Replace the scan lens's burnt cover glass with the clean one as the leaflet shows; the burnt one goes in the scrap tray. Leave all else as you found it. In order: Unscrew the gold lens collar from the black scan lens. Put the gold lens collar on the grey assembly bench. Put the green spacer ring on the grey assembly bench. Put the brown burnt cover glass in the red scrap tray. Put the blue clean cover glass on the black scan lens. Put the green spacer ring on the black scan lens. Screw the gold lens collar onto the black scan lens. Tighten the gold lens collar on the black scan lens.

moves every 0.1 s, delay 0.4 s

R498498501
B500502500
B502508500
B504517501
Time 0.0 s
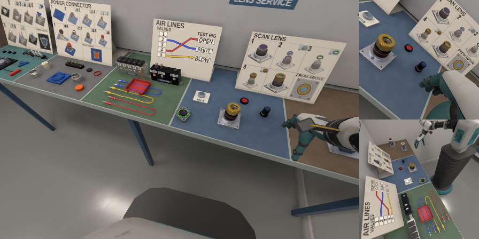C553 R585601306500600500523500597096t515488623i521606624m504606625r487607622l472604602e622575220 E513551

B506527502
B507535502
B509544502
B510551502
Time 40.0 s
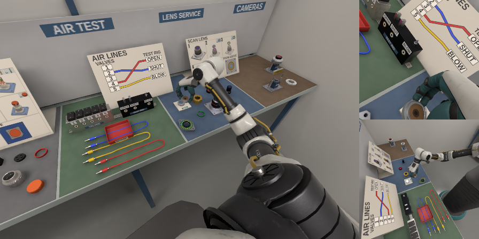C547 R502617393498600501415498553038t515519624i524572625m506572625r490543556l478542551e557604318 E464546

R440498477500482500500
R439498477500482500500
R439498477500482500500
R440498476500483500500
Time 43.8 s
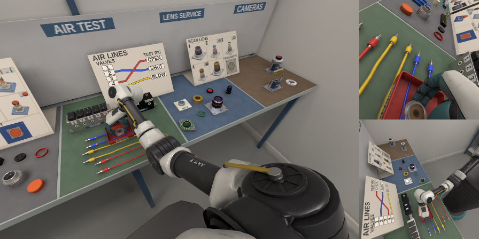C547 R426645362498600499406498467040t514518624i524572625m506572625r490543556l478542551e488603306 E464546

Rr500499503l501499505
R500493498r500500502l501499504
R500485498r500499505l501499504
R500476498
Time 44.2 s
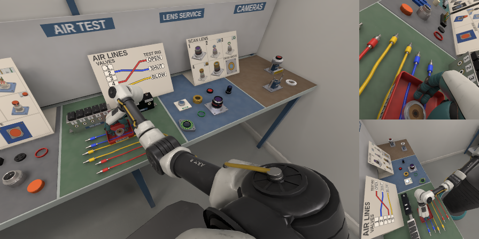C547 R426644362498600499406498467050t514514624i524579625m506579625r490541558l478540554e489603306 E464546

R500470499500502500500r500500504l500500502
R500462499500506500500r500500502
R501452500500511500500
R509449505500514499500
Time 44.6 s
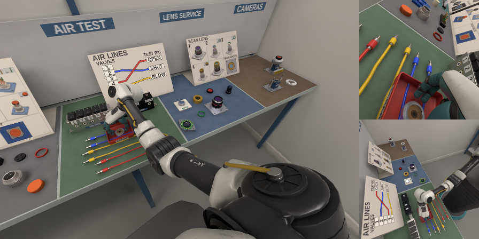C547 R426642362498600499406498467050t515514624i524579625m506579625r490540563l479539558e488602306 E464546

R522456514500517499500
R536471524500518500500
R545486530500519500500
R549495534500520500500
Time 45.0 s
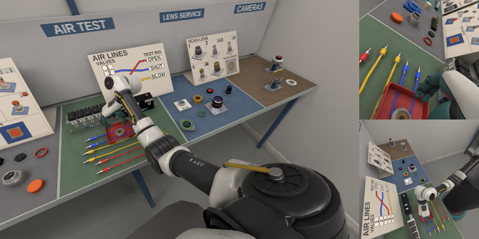C547 R426627363498600500403498476050t515514624i524579625m506580625r490540566l478539560e487601307 E464546

R549498534500520500500
R548498533500521500500
R548498532500521500500
R548499533500522500500
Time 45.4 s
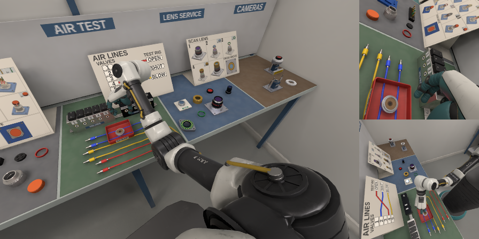C547 R440617372498600500400498500050t515514624i524579625m506580625r490540566l478539560e498604312 E464546

R548499533500522500500
R549499533500522500500
R549498533500522500500
R548498533500521499500
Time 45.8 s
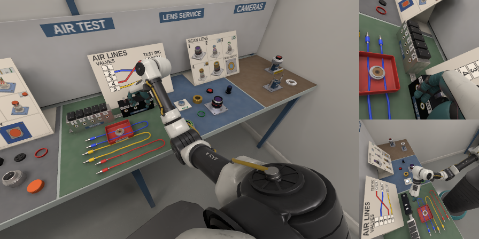C547 R458617386498600500404498527050t515514624i524579625m506580625r490540566l478539560e512606317 E464546

R548498534500521499500
R548500533501520500500
R548505532501520500500
R543516529501519500500
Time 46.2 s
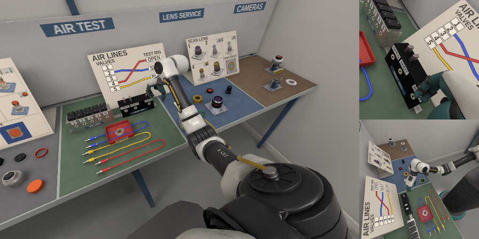C547 R476617399498600500416498554050t515514624i524579625m506580625r490540566l478539560e525605322 E464546

R536528525500519499500
R524537516500517500500
R514537508501516499500
R505528502501512499500
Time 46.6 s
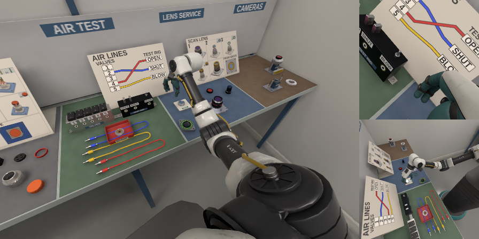C547 R495619412498600501433498574050t515514624i524579625m506580625r490540566l478539560e534602324 E464546

R500514499
R499503498501502500500
hold
hold
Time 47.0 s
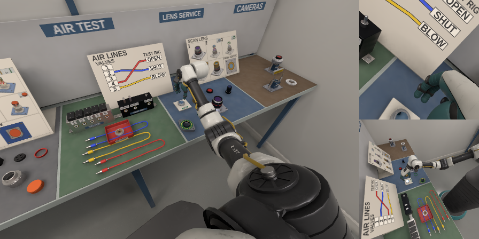C547 R504632418499600501451499587050t515514624i524579625m506580625r490540566l478539560e535605322 E464546

R500506499500500500500t500498500i500502500m500502500
R499515499
R499519498
R499516498
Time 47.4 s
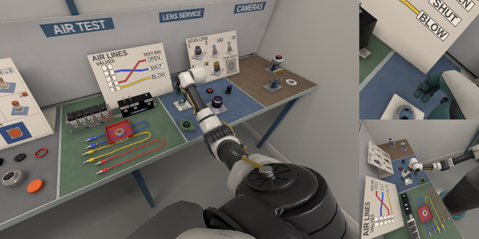C547 R504635418499600502454498589050t515514624i524579625m506580625r490540566l478539560e535606321 E464546

R500511498
R500507498
R500503499
hold
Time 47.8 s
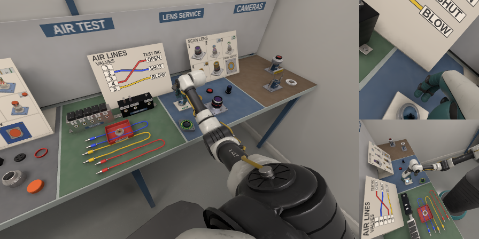C547 R503640418499600501454498589054t515512624i524581625m506581625r490540566l478539560e534607320 E464546

R499498499
hold
hold
hold
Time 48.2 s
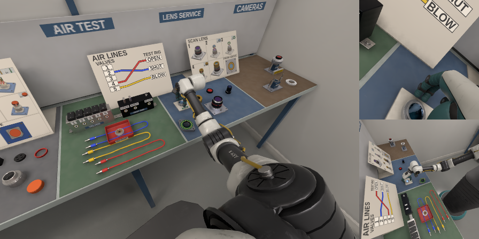C547 R504644418499600501454498589054t515512624i524581625m506581625r490540566l478539560e534608320 E464546

Rt500506500i500495500m500495500
hold
Ri500495500m500495500
Rt500504500i500495500m500495500
Rt500504500i500495500m500495500
Ri500495500m500495500
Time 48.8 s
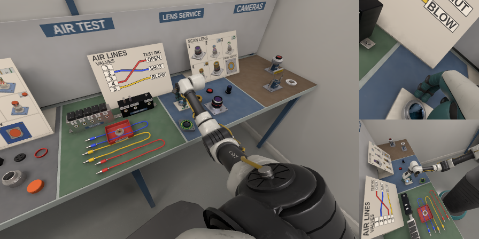C547 R503644418499600502454498589046t515516624i524577625m506578625r490540566l478539560e534608320 E464546

Rt500501500i500499500m501500500
Rt500506499i500498499m500498499r500500499l500500499
Rt501512498i499496499m500496499r500500497l501500497
Rt501515497i499494499m499494498
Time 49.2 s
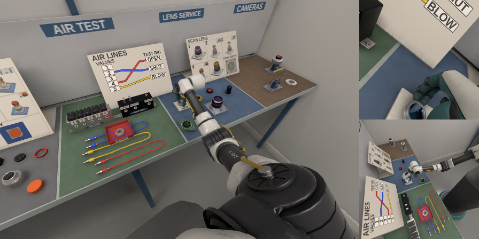C547 R503644418499600502454498589040t515518624i524573625m506573625r490540566l478539560e534608320 E464546

R500497498r500500497
R500491498t501514497i499492499m500492498r500500497l501500497
R500483498500501500500
R500470499500505500500r500500497
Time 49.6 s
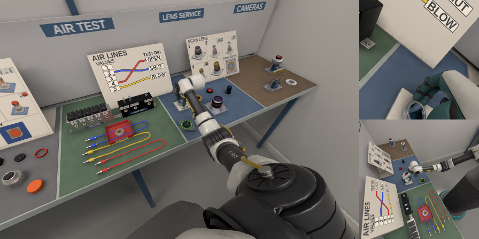C547 R503644418499600502454498589038t515520624i523573625m506573625r490540564l479539557e534608320 E464546

R502459499500509500500r500500497l500500498
R511451497500513500500
R522451496500515500500
R537462494500516500500r500501498l500501498
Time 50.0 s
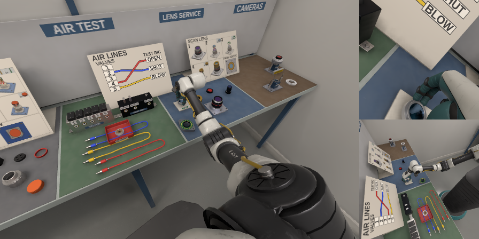C547 R503640418499600501455498589037t515520624i523573625m506573625r490540561l479539555e534607320 E464546

R548476493500517500500
R557489492499517500500
R559494492499518500500r499501499l500501499
R558497492500517500500
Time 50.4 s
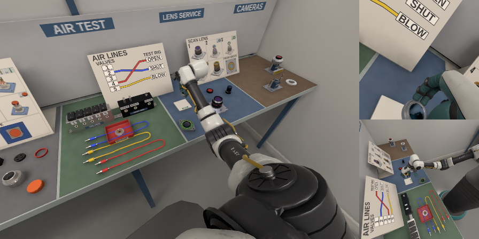C547 R511622417499600502473498596037t515520624i523572625m506573625r490540558l479539553e539604322 E464546

R557498492500517500500
R556498492500516500500r500502499l500501500
R554499492499516500500
R541506493500515499500
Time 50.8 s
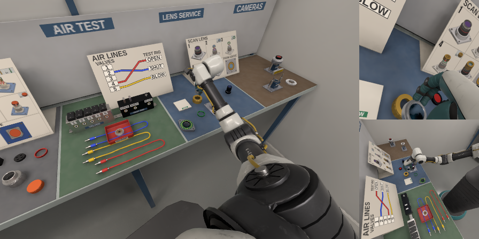C547 R530619415500600502494498600037t515520624i523572625m506573625r490541557l478541551e553603320 E464546

R525512495500513499500
R511511497500508500500
R503504499
hold
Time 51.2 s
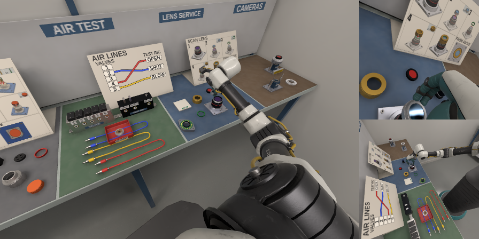C547 R551620413500600502515498599037t515520624i523572625m506573625r490543556l478542551e573596315 E464546

R499498499500500499500
hold
hold
hold
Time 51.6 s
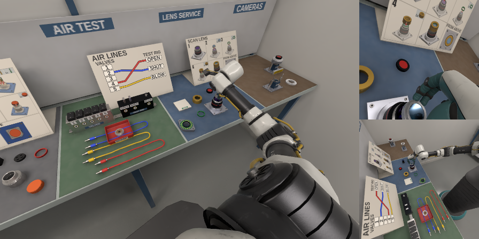C547 R555624412500600502524498597037t515520624i523572625m506573625r490543556l478542551e577595313 E464546

hold
hold
hold
R499498499
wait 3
R499504499
R499509499
R499511499
